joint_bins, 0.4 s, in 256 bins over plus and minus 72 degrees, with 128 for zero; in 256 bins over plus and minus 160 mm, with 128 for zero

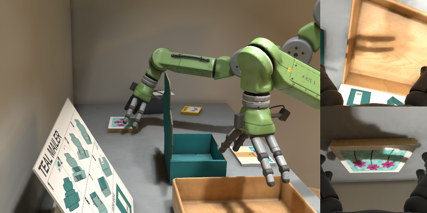R joints 25 34 29 30 34 -81 -91, 713 -446 33, 46 -2 -89, 5 100 0, 126, tips 19 -93 134, 18 93 134, -18 93 134, -18 -93 134. L joints 9 -28 93 50 68 -157 -16, 458 256 118, 0 0 -100, -27 96 0, 126, tips 18 102 127, 18 -101 129, -18 -103 129, -18 102 129. Torso joints 668. Base. Camera 767 1185 517, -10 -96 -26, -99 10 2

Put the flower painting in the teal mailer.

128 129 125 127 127 132 126 255 128 128 128 128 128 128 128 128 128 128 128 128 128 128 128 128 128 128 128 255 128 128 128 128 128 128 128 128 128 128 128 128 128 128 128 128
